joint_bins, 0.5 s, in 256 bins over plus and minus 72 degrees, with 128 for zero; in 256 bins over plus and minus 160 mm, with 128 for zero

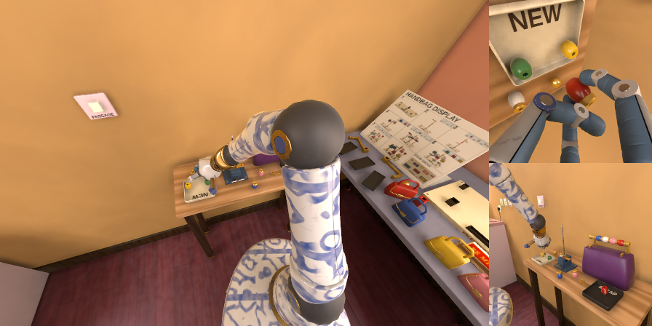R joints -20 22 8 120 80 26 -117, 456 339 92, 21 65 -73, 21 70 68, 32, tips 0 28 102, 20 10 148, -19 10 149. Torso joints 453. Camera 18 150 674, 66 -1 -76, -1 -100 0

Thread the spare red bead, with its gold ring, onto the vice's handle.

130 106 115 123 91 144 171 30 128 128 128 128 128 128 128 128 128 128
